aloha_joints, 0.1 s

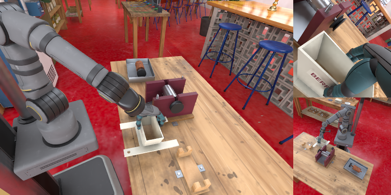R joints 56 -11 7 128 37 36 -59, 347 -222 99, 0 0 -100, 97 -26 0, 53, tips 13 4 105, 18 70 105, 3 70 105. Torso joints 435. Camera 154 -511 516, 40 65 -64, 87 -49 4
[0.980, -0.196, 0.120, 2.242, 0.644, 0.635, -1.035, 0.65, 0.013, 0.004, 0.105, 0.018, 0.070, 0.105, 0.003, 0.070, 0.105, 0.435]

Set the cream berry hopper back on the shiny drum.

[1.050, -0.258, 0.170, 2.078, 0.542, 0.843, -0.880, 0.47, 0.014, 0.025, 0.103, 0.017, 0.056, 0.103, 0.003, 0.061, 0.103, 0.436]
